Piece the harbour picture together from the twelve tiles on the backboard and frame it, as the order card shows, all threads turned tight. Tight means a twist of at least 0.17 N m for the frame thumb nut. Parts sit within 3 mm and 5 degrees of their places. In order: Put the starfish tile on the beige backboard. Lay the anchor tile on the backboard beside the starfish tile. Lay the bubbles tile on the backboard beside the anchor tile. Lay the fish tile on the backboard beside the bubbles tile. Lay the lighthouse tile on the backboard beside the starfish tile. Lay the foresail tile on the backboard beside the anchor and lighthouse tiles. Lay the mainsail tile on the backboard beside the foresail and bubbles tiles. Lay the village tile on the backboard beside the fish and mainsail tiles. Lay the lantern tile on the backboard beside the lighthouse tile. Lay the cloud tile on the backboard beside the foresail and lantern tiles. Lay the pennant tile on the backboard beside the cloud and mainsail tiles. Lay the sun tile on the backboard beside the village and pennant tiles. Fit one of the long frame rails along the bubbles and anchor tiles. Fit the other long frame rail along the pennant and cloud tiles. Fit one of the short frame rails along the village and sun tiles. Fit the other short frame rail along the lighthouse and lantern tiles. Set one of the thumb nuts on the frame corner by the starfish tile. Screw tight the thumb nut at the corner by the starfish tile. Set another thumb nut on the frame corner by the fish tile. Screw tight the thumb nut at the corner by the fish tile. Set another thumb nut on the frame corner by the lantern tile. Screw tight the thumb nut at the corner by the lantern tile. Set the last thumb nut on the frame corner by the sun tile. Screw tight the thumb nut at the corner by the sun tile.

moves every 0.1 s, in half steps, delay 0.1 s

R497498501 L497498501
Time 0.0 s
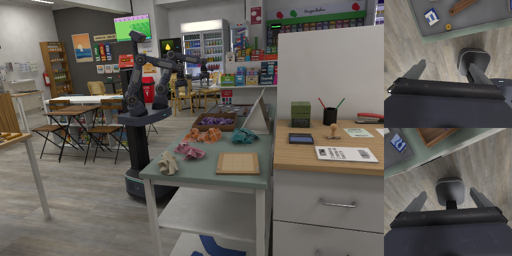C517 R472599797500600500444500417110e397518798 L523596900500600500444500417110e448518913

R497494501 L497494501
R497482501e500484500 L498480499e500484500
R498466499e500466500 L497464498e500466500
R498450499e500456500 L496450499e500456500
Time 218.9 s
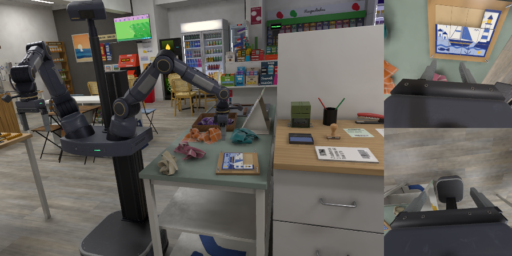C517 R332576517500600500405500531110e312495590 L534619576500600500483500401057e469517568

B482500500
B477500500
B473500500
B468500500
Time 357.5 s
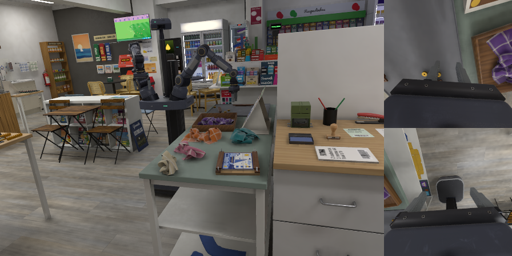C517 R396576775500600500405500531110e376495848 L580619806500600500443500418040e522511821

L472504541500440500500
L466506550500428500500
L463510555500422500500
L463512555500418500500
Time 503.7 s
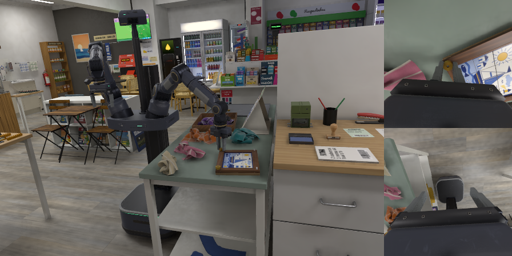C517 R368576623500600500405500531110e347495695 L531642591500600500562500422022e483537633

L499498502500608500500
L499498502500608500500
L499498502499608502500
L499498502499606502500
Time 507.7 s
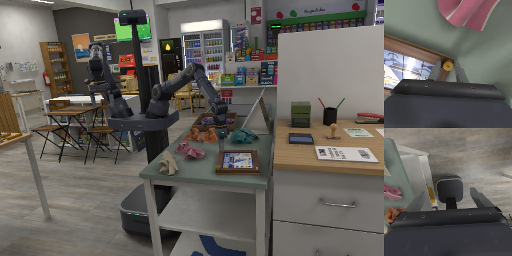C517 R368576623500600500405500531110e347495695 L531642591500600500480500598034e501537648

L501498503500392500500
L498496503500392500500
L499496502500394500500e488498489
L499498502500392500500
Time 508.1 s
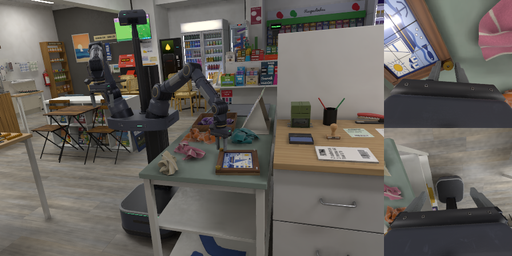C517 R368576623500600500405500531110e347495696 L531641591500600500412500547034e497536644

L499498502500394500500
L498498503500394500500
L498498503500392500500
L499498502500392500500
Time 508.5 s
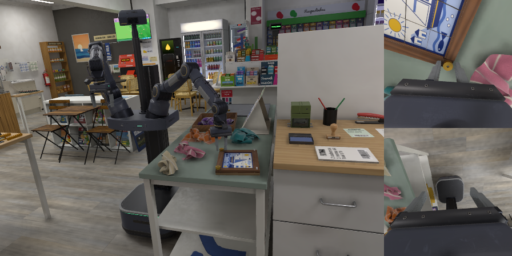C517 R368576623500600500405500531110e347495695 L531642591500600500404500470034e493535641

L499498502500394500500
L499498502500394500500
L498496503500392500500
L499496502500392500500
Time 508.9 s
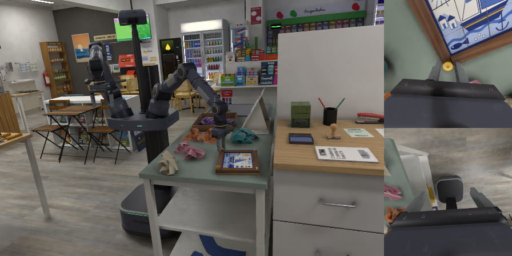C517 R368576623500600500405500531110e347495695 L531642591500600500453500412034e489535638

L499498502500392500500
L501498503500394500500
L499498502500394500500
L498498503500398500500
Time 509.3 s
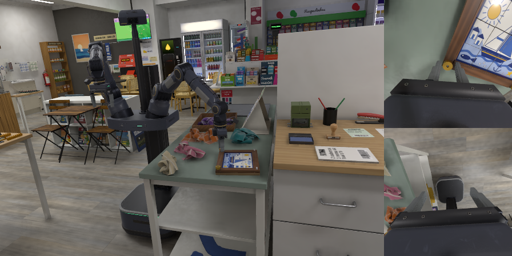C517 R368576623500600500405500531110e347495695 L531642591500600500529500404034e484536634

L498498503500412500500
L499496502500438500500
L499498502500466500500
L499498502
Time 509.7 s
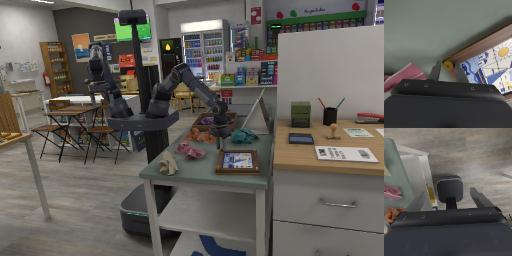C517 R368576623500600500405500531110e347495696 L531641591500600500573500432034e482537633

hold
hold
L499496502500500500479
hold
hold
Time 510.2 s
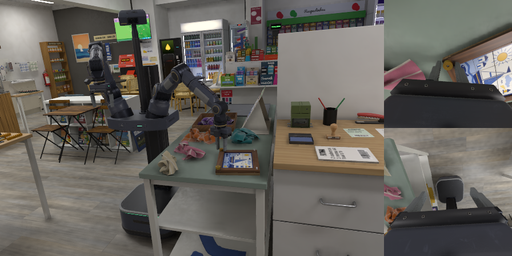C517 R368576623500600500405500531110e347495696 L531641591500600500577500436034e482537632

hold
hold
hold
L499498502498512499500
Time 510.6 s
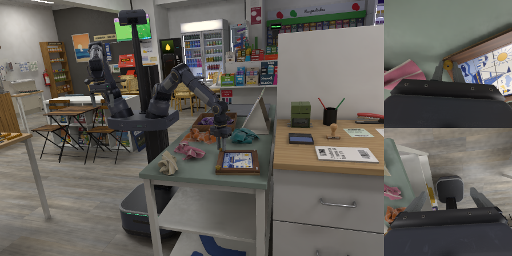C517 R368576623500600500405500531110e347495696 L531641591500600500577501436022e482537632

L501498503498534499500
L501498503500562500500
L501498503500590500500
L501498503498606499500
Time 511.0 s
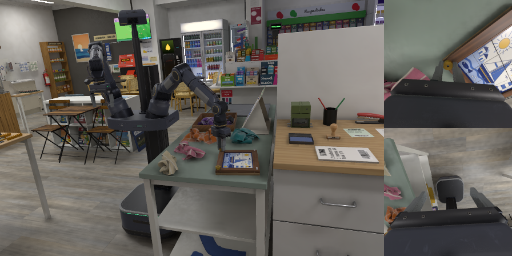C517 R368576623500600500405500531110e347495695 L531641591500600500552500415022e483537633

L499498502498610499500
L499498502500614500500
L499498502500612500500
L499498502499610502500
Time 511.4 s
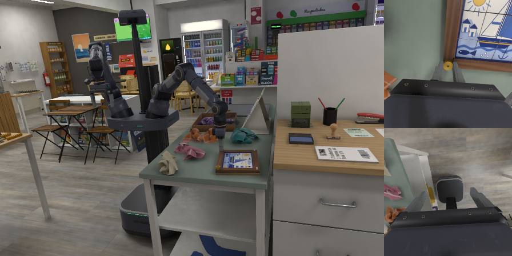C517 R368576623500600500405500531110e347495695 L531641591500600500474500403022e487535637

L499498502499612502500
L500498500498612499500
L500498500497612501500
L500498500497614501500
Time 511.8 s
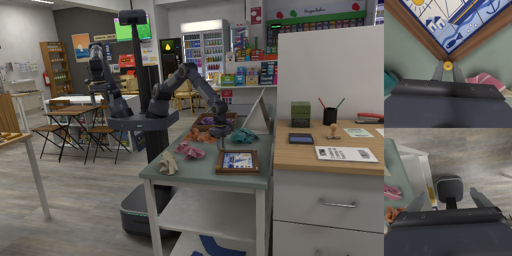C517 R368576623500600500405500531110e347495695 L531641591500600500407500463022e493535641

L500498500497612501500
L500498500499612502500
L497498501499614502500
L497498501497600501500
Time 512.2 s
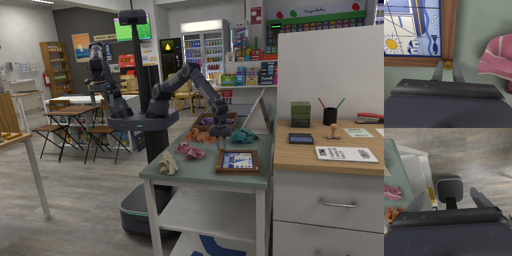C517 R368576623500600500405500531110e347495695 L531642591500600500409500542022e497536645

L497498501497580501500
L497498501500558500500
L497498501500546500500
L497498501500542500500
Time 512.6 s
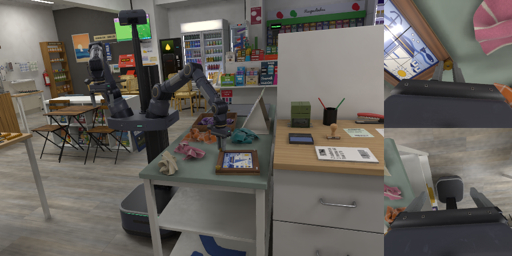C517 R368576623500600500405500531110e347495695 L531642591500600500436500577022e499536646

L497498501499542502500
L497498501499532502500
L497498501500516500500
hold
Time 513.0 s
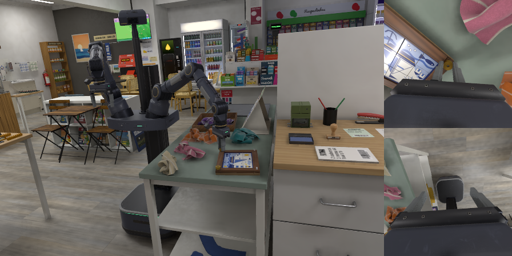C517 R368576623500600500405500531110e347495695 L531642591500600500456500590022e500537647

hold
L497498501499502502513
hold
hold
hold
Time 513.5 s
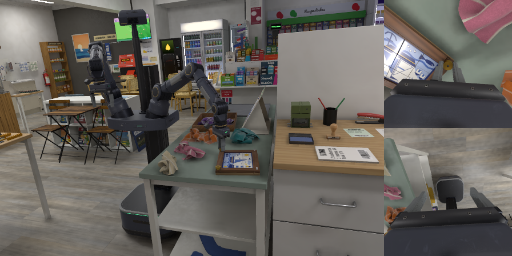C517 R368576623500600500405500531110e347495695 L531642591499600500458500591035e501537647

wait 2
L499496504
L499494504
L499490502
L499484502
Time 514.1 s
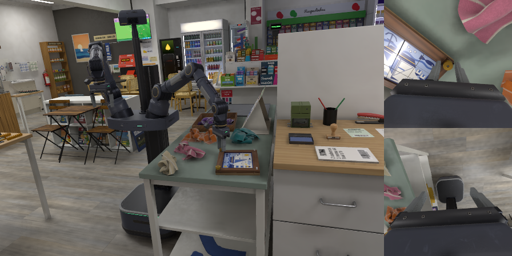C517 R368576623500600500405500531110e347495695 L531641591499600500458500591035e501537648

L500478507498496499500
L502476516498492499500
L504472537500478500500
L508464563500460500500
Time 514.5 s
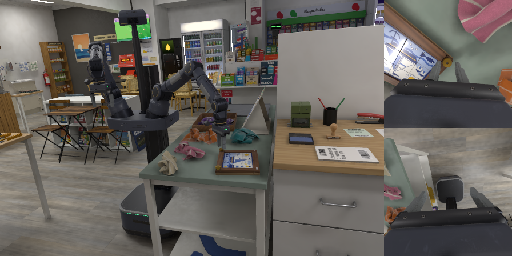C517 R368576623500600500405500531110e347495695 L531637593500600499454500589035e500532651

L512456590500444500500
L514450611500430500500
L514454618502424501500
L515458621502424501500
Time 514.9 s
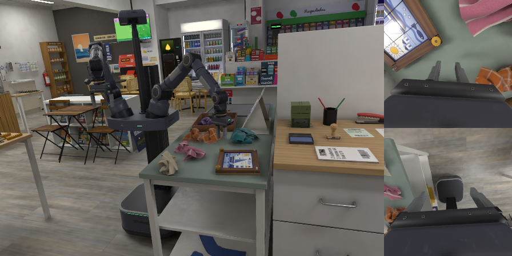C517 R368576623500600500405500531110e347495695 L534628612500600499421501561035e497517662

L517462622502422501500
L516468619502424501500
L514474608500432500500
L512482593500442500500
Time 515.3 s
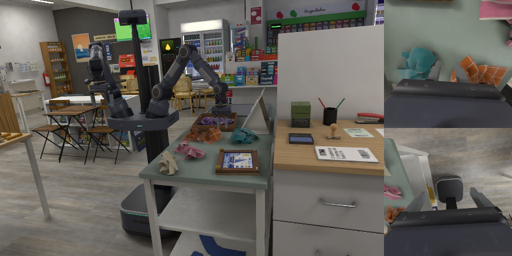C517 R368576623500600500405500531110e347495695 L537622635500600500401500515035e493509671

L509488569500456500500
L505492539502476501500
L501496520502488501500
hold
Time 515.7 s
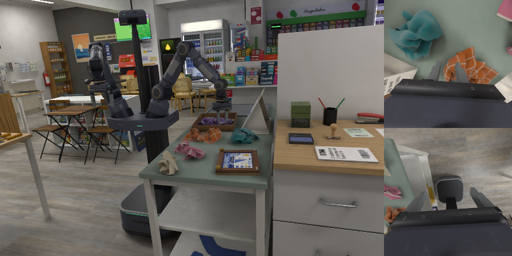C517 R368576623500600500405500531110e347495695 L539619649500600500402500482035e490505676

hold
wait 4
L499500502
hold
hold
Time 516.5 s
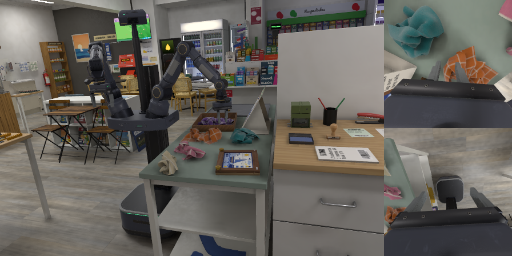C517 R368576623500600500405500531110e347495695 L539619650499600500402499480035e490505676

hold
B498500500
B493499500
B485498500
B476497500
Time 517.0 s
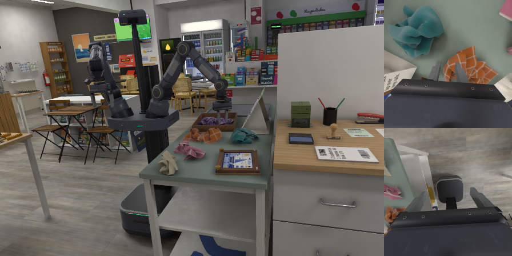C517 R368576623500600500405500531110e347495696 L540619651499600500402500480035e491505677

B468496500
B461494500
B455493500
B449493500
